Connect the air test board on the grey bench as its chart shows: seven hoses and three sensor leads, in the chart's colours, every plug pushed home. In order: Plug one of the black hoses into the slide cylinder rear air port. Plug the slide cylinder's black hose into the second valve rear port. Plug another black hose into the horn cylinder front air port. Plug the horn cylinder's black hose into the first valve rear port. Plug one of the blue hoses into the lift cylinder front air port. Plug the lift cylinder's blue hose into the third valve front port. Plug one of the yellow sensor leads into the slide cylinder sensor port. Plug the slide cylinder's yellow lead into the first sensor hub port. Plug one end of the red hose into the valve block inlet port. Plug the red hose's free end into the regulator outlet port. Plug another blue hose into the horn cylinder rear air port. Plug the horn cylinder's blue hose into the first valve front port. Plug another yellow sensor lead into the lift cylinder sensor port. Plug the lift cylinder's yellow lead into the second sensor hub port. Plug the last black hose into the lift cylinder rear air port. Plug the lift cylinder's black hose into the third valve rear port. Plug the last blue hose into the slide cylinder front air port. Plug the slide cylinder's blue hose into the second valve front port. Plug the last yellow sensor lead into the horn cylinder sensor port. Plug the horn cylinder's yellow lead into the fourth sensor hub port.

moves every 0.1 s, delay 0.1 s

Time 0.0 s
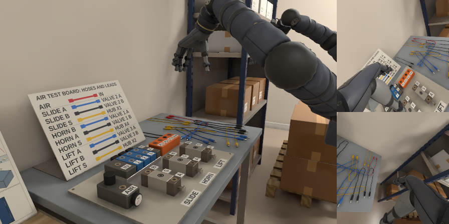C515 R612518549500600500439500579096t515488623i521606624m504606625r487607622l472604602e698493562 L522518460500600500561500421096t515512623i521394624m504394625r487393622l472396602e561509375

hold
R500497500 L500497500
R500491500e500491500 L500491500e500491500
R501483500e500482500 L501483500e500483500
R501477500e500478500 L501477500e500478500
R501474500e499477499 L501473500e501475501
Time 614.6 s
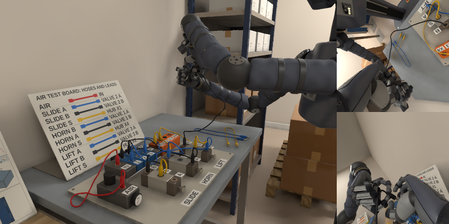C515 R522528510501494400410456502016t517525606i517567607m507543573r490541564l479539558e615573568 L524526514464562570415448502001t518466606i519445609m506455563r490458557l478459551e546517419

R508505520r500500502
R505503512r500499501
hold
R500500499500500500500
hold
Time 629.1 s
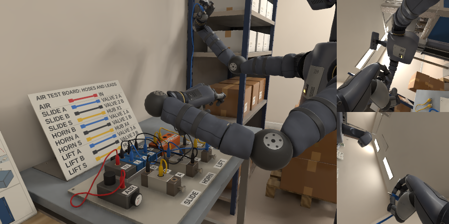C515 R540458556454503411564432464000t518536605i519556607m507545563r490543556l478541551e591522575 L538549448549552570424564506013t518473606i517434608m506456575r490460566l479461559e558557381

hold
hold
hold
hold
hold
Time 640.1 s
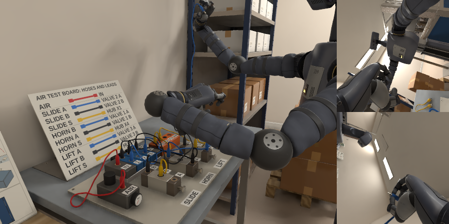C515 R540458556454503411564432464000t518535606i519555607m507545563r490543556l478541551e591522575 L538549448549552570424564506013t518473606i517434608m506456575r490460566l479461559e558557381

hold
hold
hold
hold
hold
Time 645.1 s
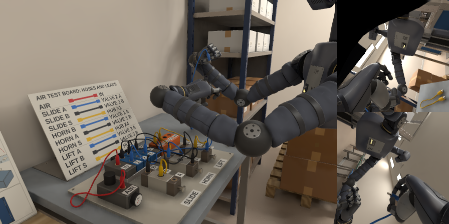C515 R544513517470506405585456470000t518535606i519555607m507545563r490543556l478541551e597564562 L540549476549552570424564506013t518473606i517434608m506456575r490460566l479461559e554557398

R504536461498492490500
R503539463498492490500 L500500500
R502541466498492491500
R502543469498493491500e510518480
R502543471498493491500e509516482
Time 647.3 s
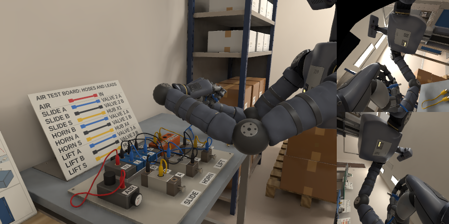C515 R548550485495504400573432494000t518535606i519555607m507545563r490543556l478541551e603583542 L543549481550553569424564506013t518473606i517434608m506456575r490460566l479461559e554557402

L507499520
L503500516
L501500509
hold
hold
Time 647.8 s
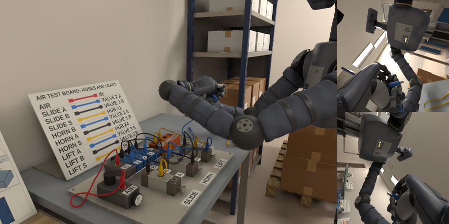C515 R548550486495504400573432494000t518535606i519555607m507545563r490543556l478541551e603583542 L547548491550554568423564506013t518473606i518434608m506456575r490460566l479461559e554556408

hold
hold
hold
Li500500499m501500500
hold
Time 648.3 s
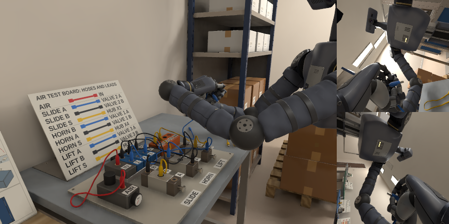C515 R548550485495504400573432494000t518535606i519555607m507545563r490543556l478541551e603583542 L547548491550554568423564506013t518473606i518434608m506456575r490460566l479461559e554556408

hold
Lm500500499
Li500500501
hold
hold
Lt500499500m499500500
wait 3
Lm500500501
hold
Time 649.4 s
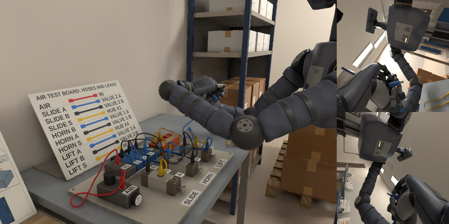C515 R548550485495504400573432494000t518535606i519555607m507545563r490543556l478541551e603583542 L547548490550554568423564506013t518473606i518434608m506456574r490460566l479461559e554556408

hold
Li499499499
hold
Lm501500500
hold
Li500501501
hold
hold
hold
Lm499500500
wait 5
Li500500499
hold
hold
hold
hold
Lm501500500
L500499500
L500498501
Lt500495500i501504501
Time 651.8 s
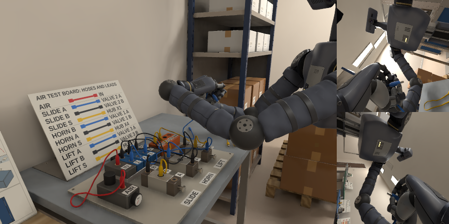C515 R548550485495504400573432494000t518535606i519555607m507545563r490543556l478541551e603583542 L547548490550554568423564506013t518472606i517433607m507457574r490460566l479461559e554556408

Lm499500500
Li501505500
Li500505500
Li500505500
Lt500498500i500505500
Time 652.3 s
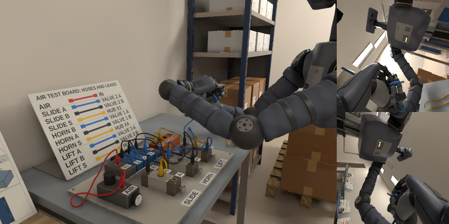C515 R548550485495504400573432494000t518535606i519555607m507545563r490543556l478541551e603583542 L547548491550554568423564506005t518468607i518440608m506457574r490460566l479461559e554556408

Lt500502500i501505500
Li501505500
Lt500497498i501503498
Lt501487494i502510493m500500498r500500498l500500498
Lt502480490i503516488m500500497r500500497
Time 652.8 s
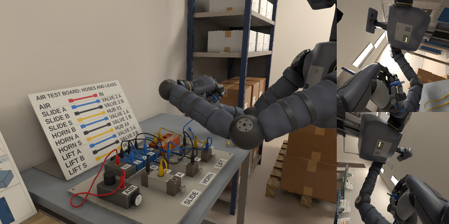C515 R548550485495504400573432494000t518535606i519555607m507545563r490543556l478541551e603583542 L547547491550554568423564506003t518468606i519444608m506457574r490460566l479461559e554556408

Lt502478488i503519487m500500497l501500497
Rt501511495i502489493 Li503519486m500500497r500500497
Rt500501500i500499500 Lt503479487m500500497r500500497l501499498
Rt500499500i499501500 Lt503478487i504520485m500500497l500500498
Rt500497500i499502500 Lm500500497r500500497l500500498
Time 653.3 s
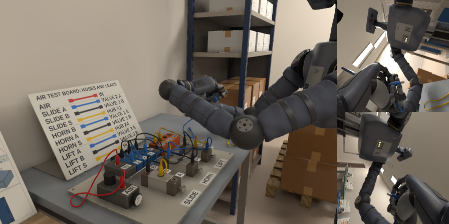C515 R548550486495504400573432494002t517534606i520556608m507545563r490543556l478541551e603583542 L547548491550554568423564506000t517465606i519444608m506456570r490460561l479460556e554556408

Rt500496500i499503499
Rt500494500i499507499m500499502r500499502l500499502 Lt503482489i504518488m500500497r500499497l500499498
Rt500494500i499507500m500498506r500498504l500499503 Lt502486492i503514491m500500497r500499497l500499498
Rt500499500m500498507r500497505 Lt502490495i502511494l500499498
R500500505t500498500i500504500m499499507r500499506l501499505 Lm500500497r500499498l500499498
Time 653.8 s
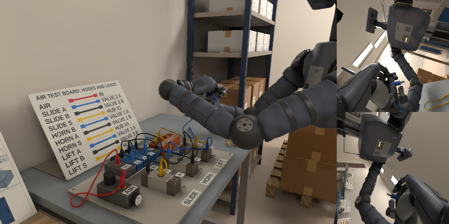C515 R548550485495504400573432494012t517527606i518564607m507544567r490542558l478540553e603583542 L547548491550554568423564506000t517465606i518444608m506456565r490459558l479460552e554556408

R500500515i499503500m499500506 Lm500499498
R498502523r500500504l500499504
R495505524 Lt502489494i503512493r499498499l500499500
R495505518r500500502l500500502 Lt502488494
R497502508r500500501
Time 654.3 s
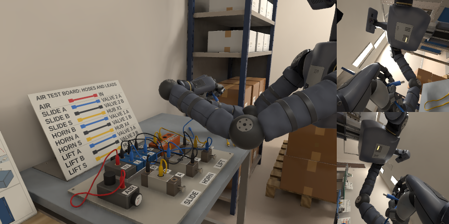C515 R547551495495503400573432494015t517526606i517568607m506543574r490540565l478539559e603581545 L547548491550554568423564506001t517465606i518444608m506455563r490458556l478458551e554556408

Rr500500501 Lt502487493i503513492
R501499500
Lt502486493i503514492
R500501507 Lt502486492i503514491
R498503521 Lt502485492
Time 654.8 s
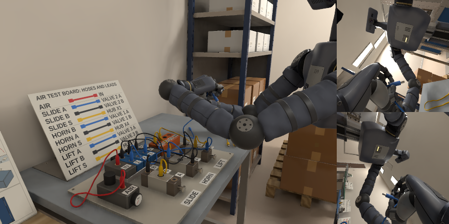C515 R546551496495504400573432494015t517526606i517568607m506543574r490541566l479539560e603581546 L547548491550554568423564506000t517465607i519445608m506455563r490457556l478458551e554556408

R496504529501502498500e502494516 Li503515490
R495505525504506494500e509496520 Lt502484491
R496505517507509491500
R499504510509511489500 Lt503483490i503516489
R500503507509512488500
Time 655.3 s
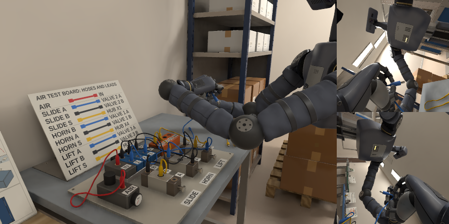C515 R544554508486512402564426482015t517526606i517568607m506543574r490541566l479539560e606579554 L547548491550554568423564506000t517465607i519445608m506455563r490457556l478458551e554556408

R499503506508512489500 Lt503482490i503517489
R499503506508511489500 Lt503482489
R499503506509511489500 Li504517488
R499503505509511489500 Lt503481489i504518488
R499502505508512489500
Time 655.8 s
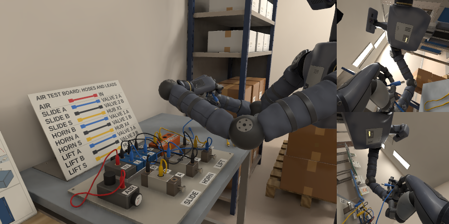C515 R543557512470533411540419457015t517526606i517568607m506543574r490541566l479539560e618580563 L547548491550554568423564506000t517465607i519445608m506455563r490457556l478458551e554556408

R499502505508512489500
R498503505509511489500
R498503505509511489500
R498503505508512489500e515487519
R498502505508512489500
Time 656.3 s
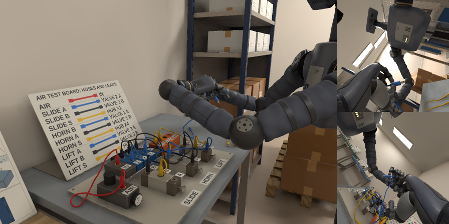C515 R541559515462555426511422438015t517526606i517568607m506543574r490541566l479539560e627576572 L547548491550554568423564506000t517465607i519445609m506455563r490457556l478458551e554556408

R499502505509511489500
R498503505509511489500
R497503505508511489500
R498502505508511489500
R498503505509512489500
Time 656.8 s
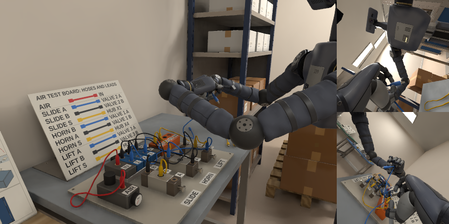C515 R540562519462574444480435427015t517526606i517568607m506543574r490541566l479539560e632567581 L547548491550554568423564506000t517465607i519445609m506455563r490457556l478458551e554556408

R497503504509512489500
R497503504509511489500
R497503505509511489500
R497503505508512488500
R497503504508512488500
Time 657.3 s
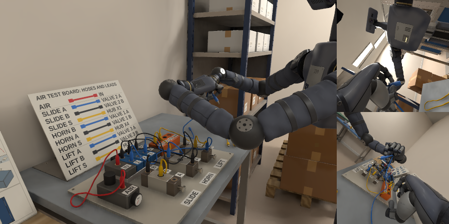C515 R539564522470589466451455425015t517526606i517568607m506543574r490541566l479539560e632556588 L547548491550554568423564506000t517465607i518445609m506455563r490457556l478458551e554556408

R497503505509511489500
R496503505509511489500
R496504504509512489500
R496505506508512489500
R495506509507513490500
